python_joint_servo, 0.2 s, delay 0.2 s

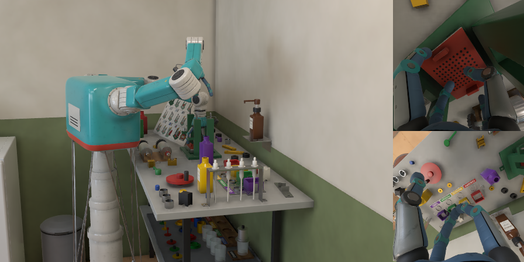R joints 80 91 -36 120 124 -115 63, 307 -352 346, -1 0 -100, 100 -6 -1, 126, tips 0 -75 122, 4 0 122, 0 78 120, -5 0 123. L joints 93 8 -85 54 -84 79 -34, 500 -47 64, 0 -1 -100, -12 -99 1, 27, tips 0 20 123, 63 0 123, 0 -19 125, -65 0 123. Torso joints 458. Base. Camera -707 -2252 646, 46 86 -21, 88 -47 0
right.servo_j([1.403, 1.581, -0.632, 2.089, 2.157, -2.002, 1.093])
right.gripper.move(0.126)
right.move_thumb(0.000, -0.075, 0.122)
right.move_index(0.004, 0.000, 0.122)
right.move_middle(0.000, 0.078, 0.120)
right.move_ring(-0.005, 0.000, 0.123)
left.servo_j([1.618, 0.138, -1.481, 0.948, -1.458, 1.378, -0.587])
left.gripper.move(0.027)
left.move_thumb(0.000, 0.020, 0.123)
left.move_index(0.063, 0.000, 0.123)
left.move_middle(0.000, -0.019, 0.125)
left.move_ring(-0.065, 0.000, 0.123)
torso.move(0.458)
base.move(0.000, 0.000, 0.000)

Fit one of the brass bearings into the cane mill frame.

right.move_index(-0.010, 0.000, 0.114)
right.move_middle(0.000, 0.077, 0.120)
right.move_ring(0.010, 0.000, 0.114)
left.servo_j([1.639, 0.149, -1.469, 0.958, -1.446, 1.398, -0.583])
left.gripper.move(0.026)
left.move_thumb(0.000, 0.019, 0.123)
left.move_index(0.064, 0.000, 0.123)
left.move_middle(0.000, -0.019, 0.124)
